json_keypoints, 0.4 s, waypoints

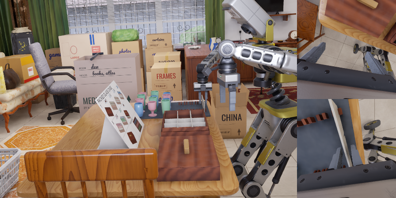R 274 -326 809, 0 0 -100, -98 18 0, 24. L 377 460 1012, 0 0 -100, -3 -100 0, 110. Base. Camera 763 1634 1354, -7 -97 -25, -99 9 -6
{"right": {"points": [273.6, -326.8, 929.0, 295.3, -330.3, 809.0, 251.9, -322.4, 809.0]}, "left": {"points": [377.1, 460.0, 1131.6, 375.4, 395.3, 1011.4, 378.8, 525.3, 1011.8]}, "base": [0.0, 0.0, 0.000]}

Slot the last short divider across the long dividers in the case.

{"right": {"points": [273.6, -326.8, 929.8, 283.6, -328.2, 809.9, 263.7, -324.5, 809.8]}, "base": [-0.1, 0.0, 0.000]}
